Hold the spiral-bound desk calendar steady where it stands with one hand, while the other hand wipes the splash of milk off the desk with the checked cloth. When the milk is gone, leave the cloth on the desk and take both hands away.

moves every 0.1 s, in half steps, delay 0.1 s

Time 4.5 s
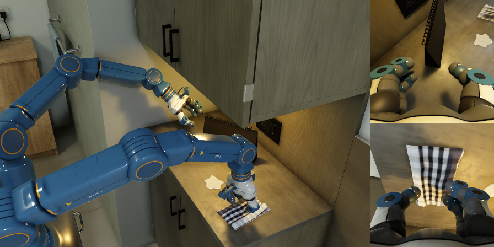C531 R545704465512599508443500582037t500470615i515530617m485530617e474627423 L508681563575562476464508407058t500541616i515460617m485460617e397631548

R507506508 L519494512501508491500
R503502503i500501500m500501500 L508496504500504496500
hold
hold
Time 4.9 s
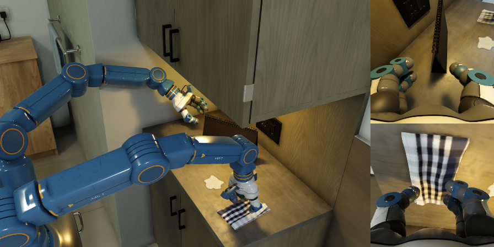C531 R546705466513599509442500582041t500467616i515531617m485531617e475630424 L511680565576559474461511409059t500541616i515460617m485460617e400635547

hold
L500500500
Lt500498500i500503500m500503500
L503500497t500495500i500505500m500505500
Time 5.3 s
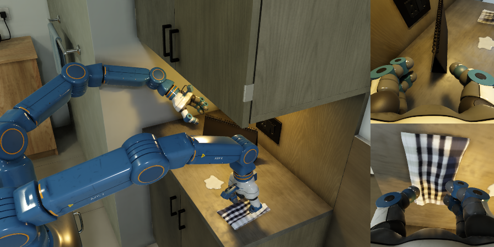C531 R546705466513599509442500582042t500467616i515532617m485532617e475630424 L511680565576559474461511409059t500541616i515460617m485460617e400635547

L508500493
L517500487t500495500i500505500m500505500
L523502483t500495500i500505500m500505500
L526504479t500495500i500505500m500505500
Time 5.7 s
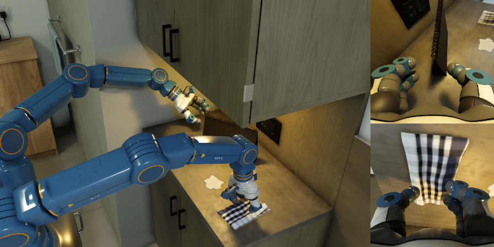C531 R546705466513599509442500582042t500467616i515532617m485532617e475630424 L514681562576559474461511409048t500536616i515465617m485465617e403636546

L526506479t500495500i500505500m500505500
L527506481t500496500i500505500m500505500
L527506481t500496500i500505500m500505500
L523506483t500496500i500505500m500505500
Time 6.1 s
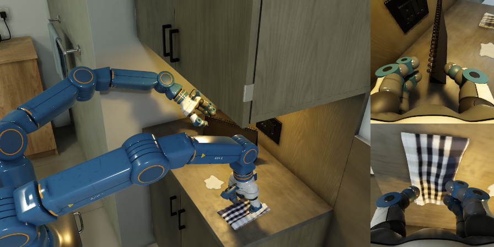C531 R546705466513599509442500582042t500467616i515532617m485532617e475630424 L520682558576559474461510409037t500531616i515471617m485471617e408638543

L517506487t500496500i500505500m500505500
L510504492t500496500i500505500m500505500
L505504496t500496500i500505500m500505500
Lt500496500i500505500m500505500
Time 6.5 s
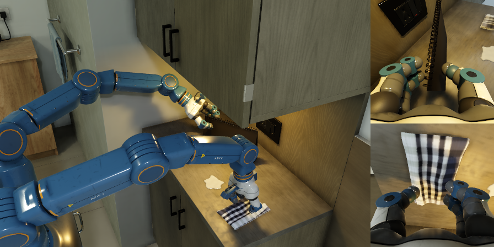C531 R546705466513599509442500582042t500467616i515532617m485532617e475630424 L523684556576559474461510409028t500526616i515476617m485476617e411639541

Lt500496500i500505500m500505500
L500498500t500496500i500505500m500505500
Lt500495500i500506500m500506500
Lt500495500i500506500m500506500
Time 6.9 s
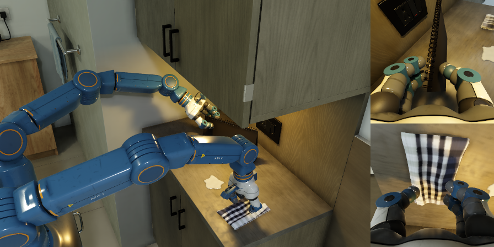C531 R546705466513599509442500582042t500467616i515532617m485532617e475630424 L523684556576559474461511409018t500522616i515481618m485481618e411639541

Lt500495500i500506499m500506499
Lt500495500i500507502m500507502
L499502498t500495500i500507502m500500499
Lt500501500i500508501
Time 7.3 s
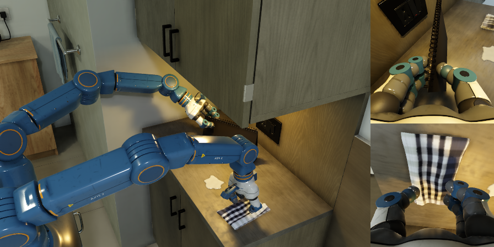C531 R546705466513599509442500582042t500467616i515532617m485532617e475630424 L523684556577559474461511409009t500517616i515487620m485484620e411639541

R499508498500498500500
R499516496 L500504500t500498499i500503498m500506499
R496522495499500503500 Lt500495499i500502498
R499522496 L499504498t500495499i500501499m500506500
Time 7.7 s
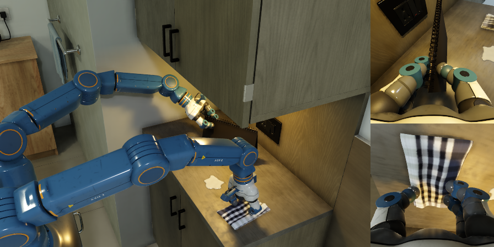C531 R545708466512599508442500581042t500467616i515532617m485532617e475631424 L523684556577559474461511409008t500518616i515490621m485485619e411640541

R500520500 Li500501498
R500512500 L500504500502500499500t500496498i500501498m499505498
L502506499
Ri500501501
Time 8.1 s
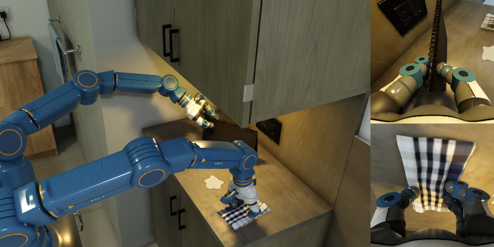C531 R545709466512599509442500582042t500467616i515531617m485532617e475633424 L523684556577559474461511409007t500518617i515490621m485485620e411640541

hold
L500508500
hold
Ri500501502
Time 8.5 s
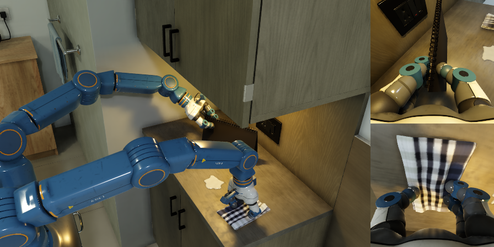C531 R545709465511599509442500582042t500467616i515531617m485532617e475633424 L523684556577559474461511409007t500518617i515490621m485486619e411640541

R500510500t500503500i500499501m500497500
R499508503t500505500i500496501m500495500
R498508507
R494508513t500505500i500496500m500495500
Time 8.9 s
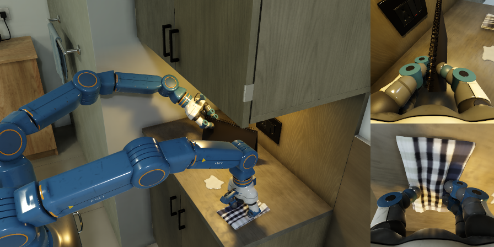C531 R545709466511599509442500582035t500470616i515528617m485528617e475633424 L523684556577559474461511409007t500518617i515490621m485486619e411640541

R491508521t500505500i500496500m500495500
R488508530t500505500i500497501m500495500 L500506500
R484508538t500505500i500497501m500495500
R480508544t500505500i500498501m500495500
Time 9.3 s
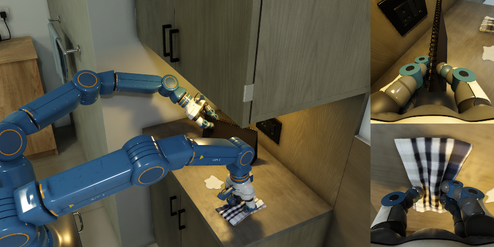C531 R542709473512599508442500582023t500476616i516521616m485523618e474633428 L523684556577559474461511409007t500518617i515490621m485486619e411640541

R476508550t500505500i500498501m500495500
R475508552t500505500i500498501m500495500
R475508552t500505500i500498501m500494500
R477510551t500505500i500498501m500494500
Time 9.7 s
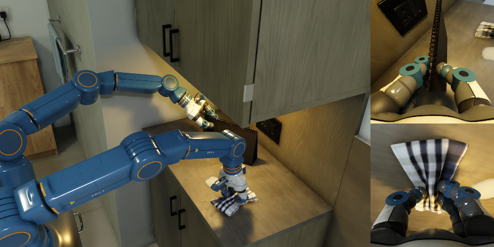C531 R538709482512599508442500582015t500480616i516517616m485518618e471635434 L523684556577559474461511409007t500518617i515490621m485486619e411640541

R478510549t500505500i500498502m500493501
R480510537t500505500i500498501m500492502
R486510525t500499500i500498502m500492501
Ri500496504m500493499
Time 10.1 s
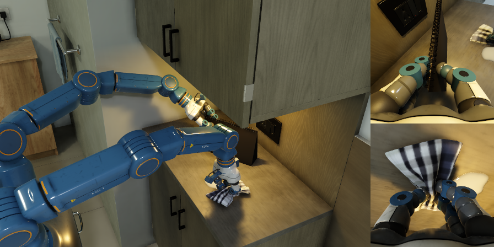C531 R534709490512599508442500582005t500484616i515513616m485511620e469637439 L523684556577559474461511409007t500518617i515490621m485486619e411640541

R496510506t500498500i500496504m500495498
Ri500497502
Ri500499501 L502508499
hold
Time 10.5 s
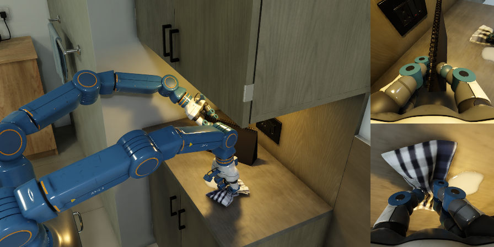C531 R534709491512599508442500582001t500482616i515504617m485507619e469637439 L523684556577559474461511409007t500518617i515490621m485486619e411640541

R501512504502498499500
R505512530511500500500
R503512559519502499500i499500500m500503501
R479512581525502499500t500505497i499497498m500499499
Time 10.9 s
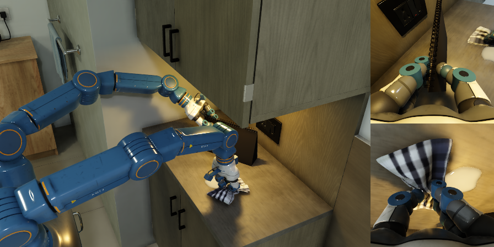C531 R534709496512598515442494582000t500482616i516502617m485507619e469642441 L523684556577559475461511409007t500518616i515490621m485485619e411640541

R451514587525502499500t500509495i500493496m500495498
R430514571525502499500t500512493i500491494m500492495
R421512547525502499500t500511494
R424512509526502501500
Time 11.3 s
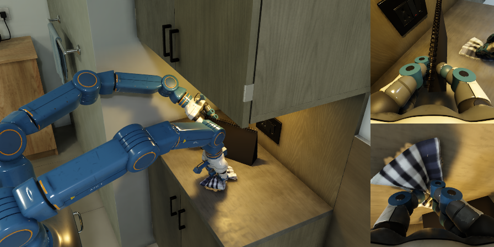C531 R523709511515593533444481580000t500484615i516501616m485504617e467629439 L523684556577559474461511409007t500518616i515490621m485485619e411640541

R438512472524500502500m500496498
R468512437516500503500 L500506500
R499512417
R535512416
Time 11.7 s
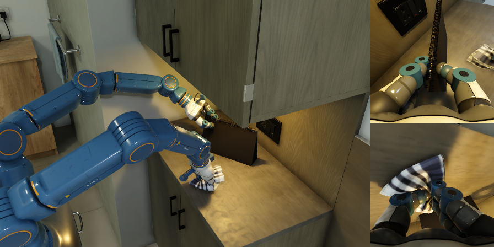C531 R516709500515588544444471577000t500487614i515503617m484505618e469617426 L523684556577559474461511409007t500518616i515490621m485486619e411640541

R562512426t500507496
R574510453
R570510487
R543512524m501494497
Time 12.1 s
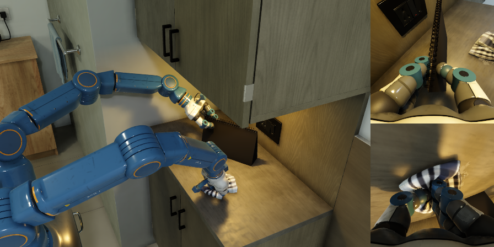C531 R529709491514589544444470577000t500487614i516503617m484505618e474624419 L523684556577559474461511409007t500518616i515490621m485485619e411640541

R511512552
R478512572
R454512583t500509496m501493496
R437512573
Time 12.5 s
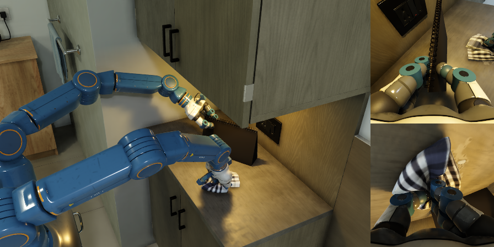C531 R526709504514589544444471578000t500487614i517501616m484504618e472628429 L523684556577559474461511409007t500518616i515490621m485485619e411640541

R433512549
R445512512t500509495m501493496
R466512478500500500500
R497512446
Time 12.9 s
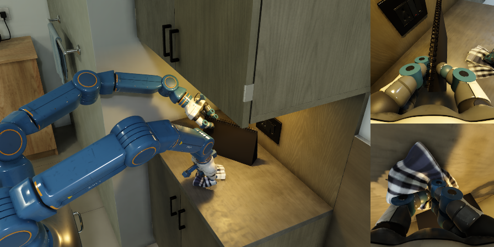C531 R516709508515588544444471577000t500488614i517502617m484504618e468621431 L523684556577559474461511409007t500518616i515490621m485486619e411640541

R524512423
R548512418m501492495
R563512427
R560512454
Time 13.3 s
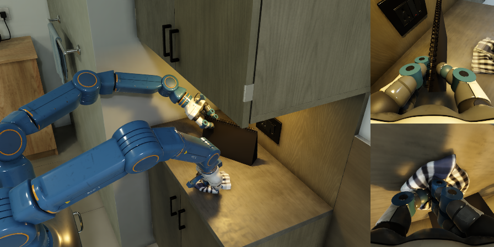C531 R525709493514588545444470577000t500489614i517503617m484505618e473621419 L523684556577559474461511409007t500518616i515490621m485485619e411640541

R546512485
R518512519
R492512548t500508495
R465512571
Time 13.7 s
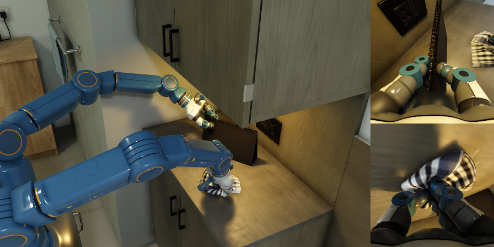C531 R529709496514589544444470578000t500489614i517502617m483505618e474626422 L523684556577559474461511409007t500518616i515490621m485485619e411640541

R445512582
R440512569
R445512546
R464512511
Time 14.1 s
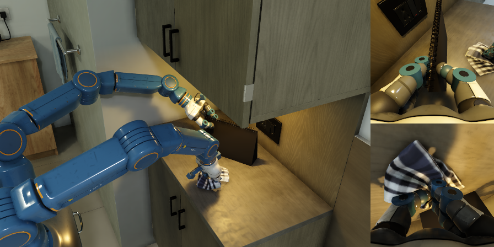C531 R519709509515589544444471578000t500489614i517502617m483505618e469624431 L523684556577559474461511409007t500518616i515490621m485486619e411640541

R486512480
R515512448
R540512423 L500504500
R555512420
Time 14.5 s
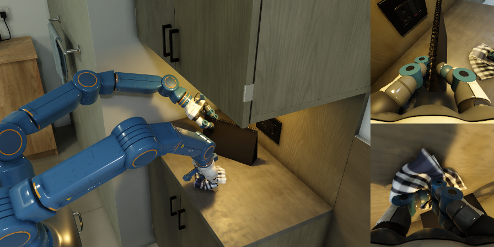C531 R521709501515588545444470577000t500489614i517503617m483505618e471621425 L523684556577559474461511409008t500518616i515490621m485486619e411640541

R559512429 L502506499
R545512455
R528512483
R501512519
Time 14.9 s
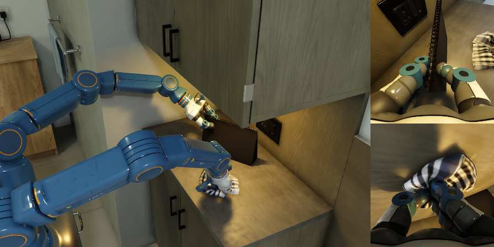C531 R529709492514588545444470577000t500489614i518503617m483505618e475625418 L523684556577559474461511409007t500518616i515490621m485485619e411640541

R475512548
R455512573 L501506502
R441512582
R446512567
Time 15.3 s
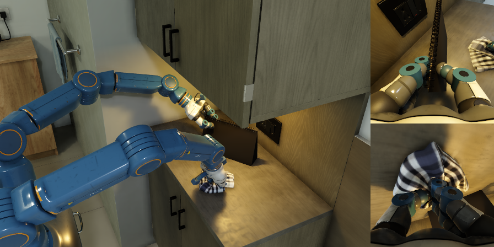C531 R522709504515589544444471578000t500489614i517502617m483505618e471624428 L523684556577559474461511409007t500518616i515490621m485486619e411640541

R457512544
R479512512e489494517 L500504500
R501512485
R524512455
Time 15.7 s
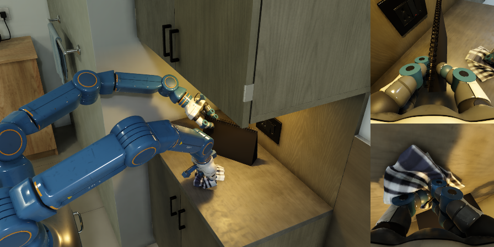C531 R518709508515588545444470577000t500489614i517503617m483505618e469622431 L523684556577559474461511409008t500518617i515490621m485486619e411639541

R545512426
R560512414
R565512412
R570512412
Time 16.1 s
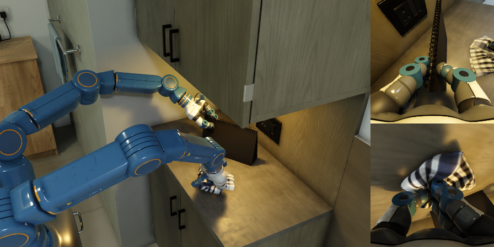C531 R528709493514588545444470577000t500489614i517503617m483504618e474624419 L523684556577559474461511409008t500518617i515490621m485486619e411639541

R572512413
R567512424
R561512435
R546512451
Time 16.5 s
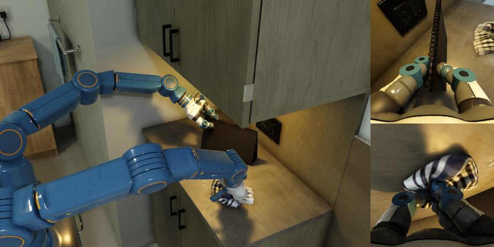C531 R542709478514588545444470577000t500489614i517503617m483504618e478630411 L523684556577559474461511409008t500518617i515490621m485486619e411639541

R530512467
R515512484
hold
hold
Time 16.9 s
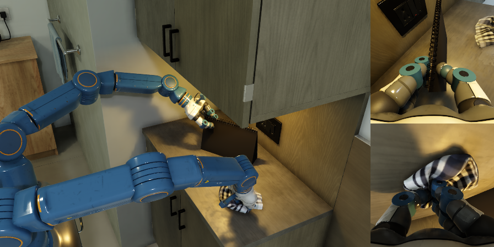C531 R546709474514588545444470577000t500489614i517503617m483504618e479632409 L523684556577559474461511409008t500518617i515490621m485486619e411639541

R497512499
R489512504
R476514515
R460514525
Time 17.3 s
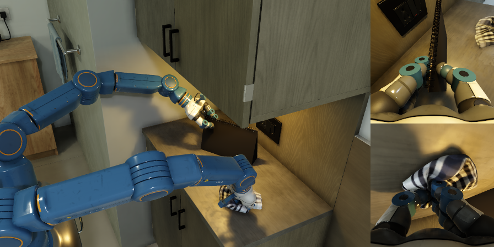C531 R543709476515588544444471578000t500489614i517502617m483504618e478630409 L523684556577559474461511409008t500518617i515490621m485486619e411639541

R451514533
R449514536
R449514534498500501500
R448514537
